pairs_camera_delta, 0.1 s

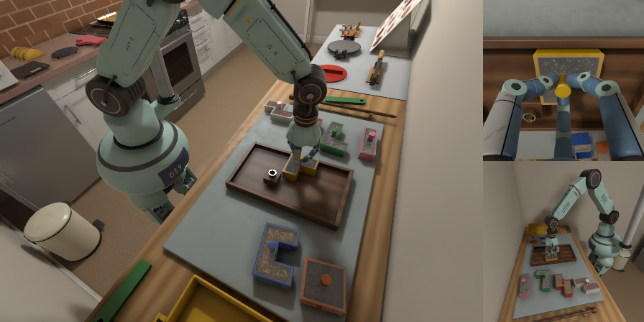R 184 -7 706, 11 67 73, 52 59 -61, 11, tips 0 -14 146, 11 6 146, -11 7 146. Base. Camera 609, -10 -67 -74

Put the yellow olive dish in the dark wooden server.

position x=+0 y=+1 z=+1 grip=+2 thumb thumb_x=+0 thumb_y=-2 thumb_z=+0 index index_x=+2 index_y=+1 index_z=+0 middle middle_x=-2 middle_y=+1 middle_z=+0 | base forward=+0 left=+0 turn_left=+0.0
